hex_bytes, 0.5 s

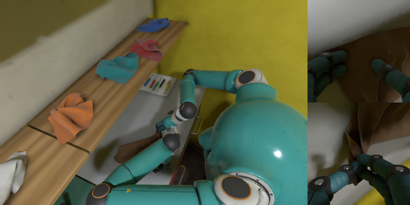R -21 766 559, -52 83 23, -82 -41 -40, 0, tips 0 -3 145, 12 6 147, -12 5 147. L -57 814 402, -32 94 15, -85 -35 39, 37, tips 0 28 145, 12 -25 146, -12 -26 146. Base. Camera 1659, -5 71 70, 100 7 0

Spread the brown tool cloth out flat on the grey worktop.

800800800800800800FFF8008008008008008008008008008017EE8008527F87FAA828008008008007F37FE8007F180D800800800
